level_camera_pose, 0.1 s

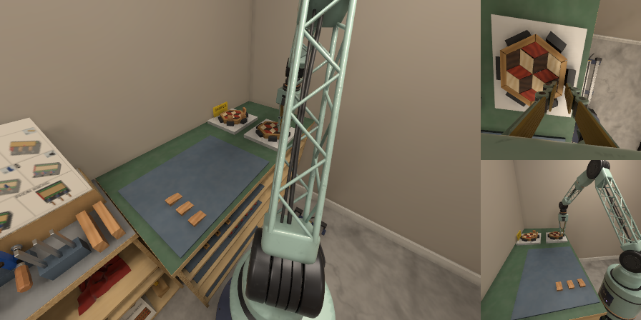R 267 511 883, 0 100 0, 78 0 -62, 24. Base. Head -52 41. Camera 600, 0 66 75, 100 0 0
R567628471500600500578500438024 B500500500 E500500

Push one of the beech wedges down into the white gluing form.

R564624470501600501581500442024
